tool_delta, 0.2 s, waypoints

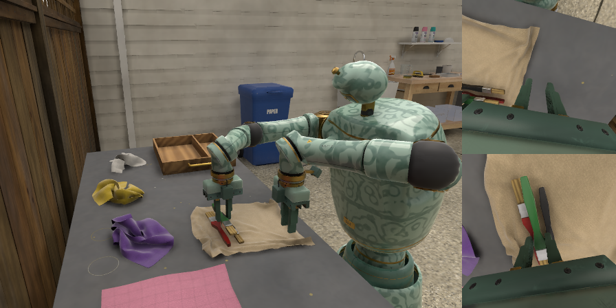R -25 513 884, 0 100 -1, 93 0 38, 23. L 150 461 748, 0 100 0, 31 0 -95, 27. Base. Camera 563, 0 33 94, 100 0 0

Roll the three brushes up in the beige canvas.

R496498506500500500494 L500500500 B500500500
